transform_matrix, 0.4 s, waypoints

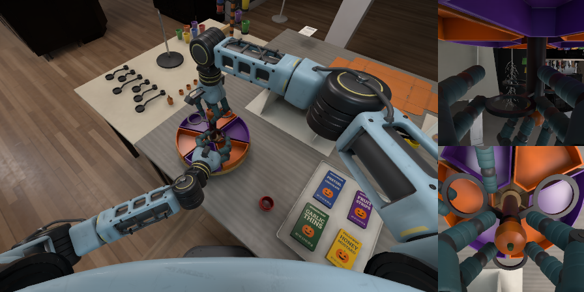R 546 24 200, 0 0 -100, 67 74 0, 29, tips 19 -22 131, 19 23 131, -19 23 131, -19 -22 131. L 476 7 141, 90 -31 -31, 33 95 0, 51, tips 19 34 131, 19 -34 131, -19 -34 131, -19 34 131. Base. Head 0 57. Camera 124 1 655, 54 0 -84, 0 -100 0
right matrix: -0.740 0.673 0.002 0.546 0.673 0.740 0.002 0.024 0.000 0.003 -1.000 0.200; gripper: 0.029; thumb: 0.019 -0.022 0.131; index: 0.019 0.023 0.131; middle: -0.019 0.023 0.131; ring: -0.019 -0.022 0.131
left matrix: -0.294 0.327 0.898 0.476 0.100 0.945 -0.311 0.007 -0.951 -0.002 -0.310 0.141; gripper: 0.051; thumb: 0.019 0.034 0.131; index: 0.019 -0.034 0.131; middle: -0.019 -0.034 0.131; ring: -0.019 0.034 0.131
base: 0.000 0.000 0.000
head: -0.001 0.994

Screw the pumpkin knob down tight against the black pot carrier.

right matrix: -0.941 -0.337 -0.003 0.546 -0.337 0.941 0.002 0.024 0.002 0.002 -1.000 0.199; thumb: 0.019 -0.023 0.131
left matrix: -0.293 0.327 0.898 0.476 0.100 0.945 -0.311 0.007 -0.951 -0.001 -0.310 0.141; gripper: 0.052; middle: -0.019 -0.030 0.131; ring: -0.019 0.030 0.130
head: -0.003 0.994
